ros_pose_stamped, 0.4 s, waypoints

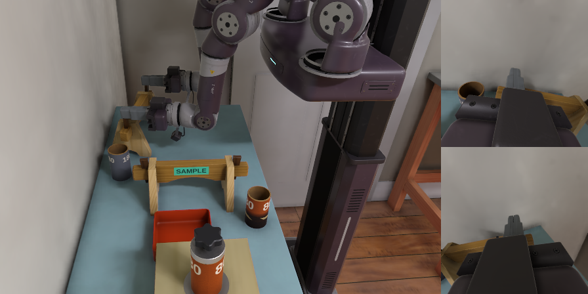R 483 -235 152, 98 -19 -6, -20 -98 -8, 0. L 524 -13 154, 98 -21 -5, -21 -97 9, 0. Base. Camera 381 890 644, -11 -82 -56, -99 11 4
right_pose: {position: {x: 0.4831, y: -0.2347, z: 0.1519}, orientation: {x: 0.720, y: -0.098, z: 0.686, w: 0.041}}
right_gripper: {position: 0.0000}
left_pose: {position: {x: 0.5241, y: -0.0126, z: 0.1537}, orientation: {x: 0.725, y: -0.045, z: 0.680, w: 0.103}}
left_gripper: {position: 0.0000}
base: {forward: 0.0000, left: 0.0000, turn_left: 0.000}

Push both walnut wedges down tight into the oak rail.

right_pose: {position: {x: 0.4819, y: -0.2347, z: 0.1375}, orientation: {x: 0.734, y: -0.099, z: 0.671, w: 0.039}}
right_gripper: {position: 0.0050}
left_pose: {position: {x: 0.5229, y: -0.0127, z: 0.1367}, orientation: {x: 0.738, y: -0.048, z: 0.665, w: 0.101}}
left_gripper: {position: 0.0002}
